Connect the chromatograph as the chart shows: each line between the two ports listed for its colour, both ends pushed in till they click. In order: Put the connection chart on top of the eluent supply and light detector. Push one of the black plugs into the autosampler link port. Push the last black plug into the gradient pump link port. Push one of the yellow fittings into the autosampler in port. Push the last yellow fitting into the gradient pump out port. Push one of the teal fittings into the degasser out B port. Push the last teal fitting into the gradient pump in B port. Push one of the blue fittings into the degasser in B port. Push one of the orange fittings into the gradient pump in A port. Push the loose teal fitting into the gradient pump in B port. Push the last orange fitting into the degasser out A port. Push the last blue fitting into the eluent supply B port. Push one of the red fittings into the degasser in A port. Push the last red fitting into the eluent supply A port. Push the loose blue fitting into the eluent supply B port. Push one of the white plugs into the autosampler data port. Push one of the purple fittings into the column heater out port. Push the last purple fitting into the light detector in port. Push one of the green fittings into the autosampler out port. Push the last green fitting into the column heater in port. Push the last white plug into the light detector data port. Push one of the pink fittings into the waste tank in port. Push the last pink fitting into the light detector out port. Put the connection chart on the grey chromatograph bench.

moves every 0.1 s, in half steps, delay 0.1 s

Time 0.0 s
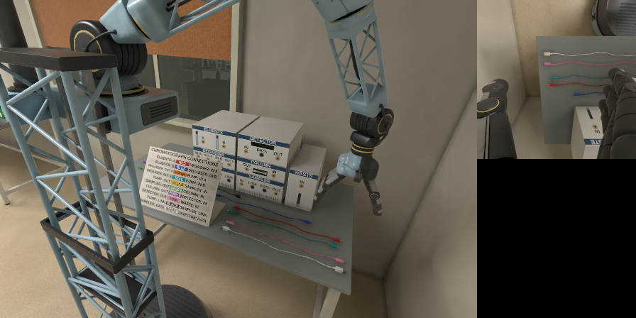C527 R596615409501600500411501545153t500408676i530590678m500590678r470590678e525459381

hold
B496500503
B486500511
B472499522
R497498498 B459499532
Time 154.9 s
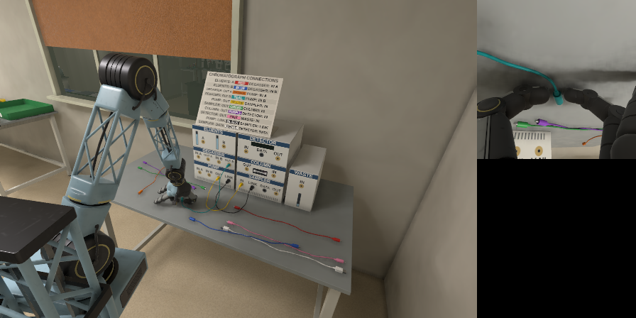C527 R433692502495592538401492507021t500478657i530624657m500521660r470625656e425526422

Rt500499502
Rt500501502m500496500
R497506500t500503502m500495500
Rt500503501m500495500
Rt500503501m500495500
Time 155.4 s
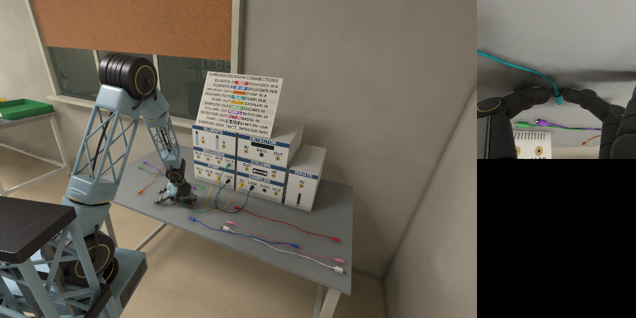C527 R434692502495592538401492507015t500480656i530624657m500518660r470625656e426526422

Rm500495500
Rt500502502m500495500
Rt500502502m500495500
Rt500502502m500495500
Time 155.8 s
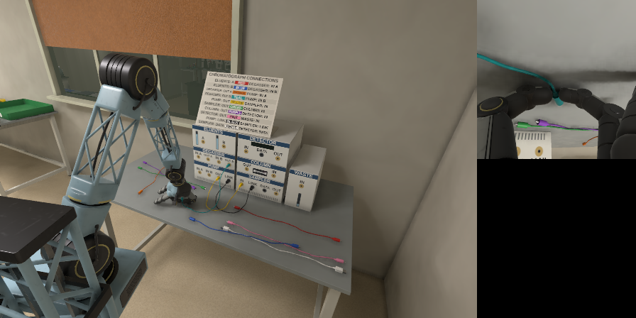C527 R434692502495592538401492507006t500482656i530624657m500512660r470625656e426526422

Rt500503502m500495500
Rt500503501m500500499
R498502501t500503498i500499501m500491494r500497503
R497494503t500509494i500495504m500481487r500493506
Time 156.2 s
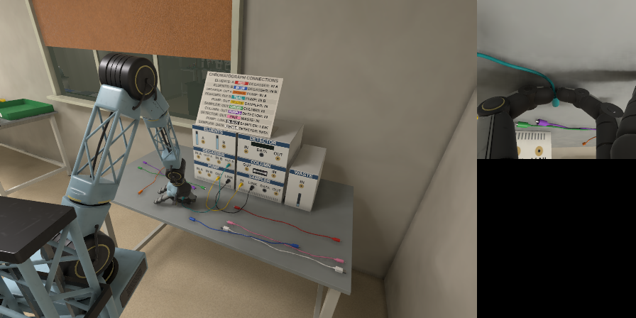C527 R434692502495592538401492507003t500485657i530624657m500510661r470625656e425526422

R496484501t500513492i500491507m500474481r500493506e489492488
R500478500t500512493i500492506m500476484r500492506
R502476499t500510494i500492506m500480487r500492506
R500474500t500507497i500492505m500488494r500492506e479486482
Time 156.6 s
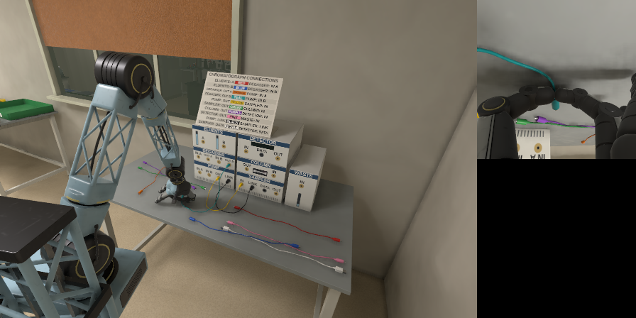C527 R433689502495592538401491507000t500486656i530616664m500506659r470616664e422524419

R500468500t500506498i500492505m500490495r500492505e479484476
R503462500i500492505m500489494r500492505e473482476
R498468501t500507497i500492505r500492505
R497484500i500492505m500488493r500492505
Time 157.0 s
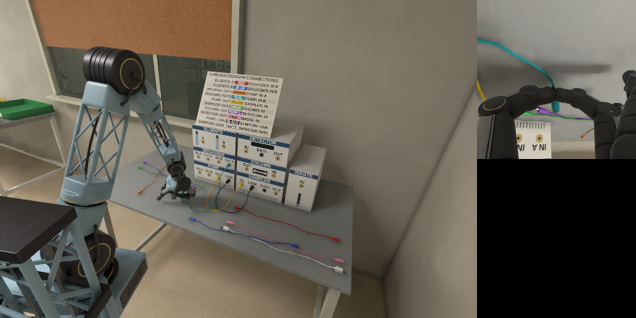C527 R433681502495592538401491507000t500486657i530606671m500505660r470606670e417521415

Ri500492504r500492504
Rt500508496r500495502
R500500500i500496502r500497501
R503490503i500497501r500496501
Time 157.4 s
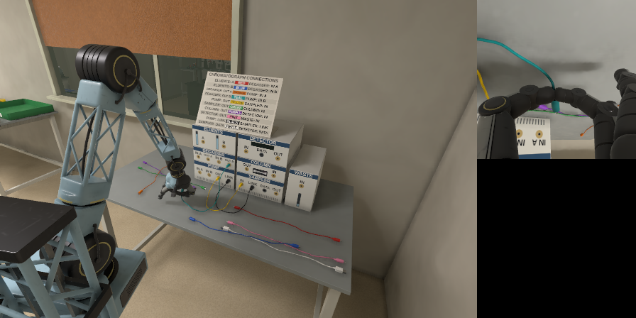C527 R433680502495592538401491507000t500486658i530597675m500505660r470598675e416521414

R505470506497502500500
R516456518494506502500
R531456539490510504500t500509495m500486491
R554476562486514505500t500510494m500484489r500501500
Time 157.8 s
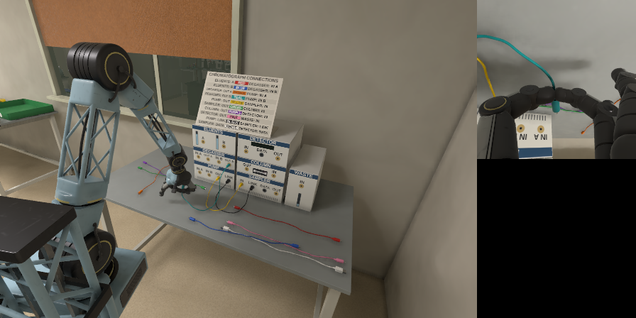C527 R435674504494593536401490510000t500486658i530594676m500506660r470594676e410520414

R567504580483516507500t500512493m500481487
R569526588483516507500t500513492m500479485
R565536586485514508500t500510494i500498501m500483489r500497501e517564605
R553536576491510505500t500508496m500487492
